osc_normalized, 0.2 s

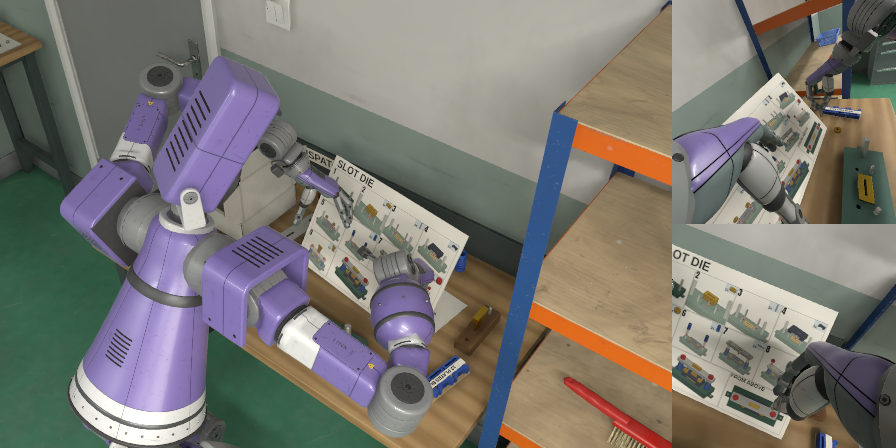R 420 -274 166, 4 24 -97, 99 -15 0, 0, tips 15 39 124, 24 54 125, 6 54 125, -10 41 61. L 419 -38 241, -21 -11 -97, -66 75 6, 96, tips 15 12 123, 21 -106 124, 4 -106 125, -13 -107 122. Base. Camera -557 -883 1398, 57 47 -67, 63 -78 -1

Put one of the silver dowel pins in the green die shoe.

[-0.080, 0.143, -0.056, -0.001, 0.001, 0.223, 1.00, 0.000, 0.000, 0.000, 0.000, 0.000, 0.000, 0.000, 0.000, 0.000, 0.000, 0.000, 0.000, 0.000, 0.000, 0.000, 0.000, 0.000, 0.000, -1.00, 0.000, 0.000, 0.000, 0.000, 0.000, 0.000, 0.000, 0.000, 0.000, 0.000, 0.000, 0.000, 0.000, 0.000, 0.000]
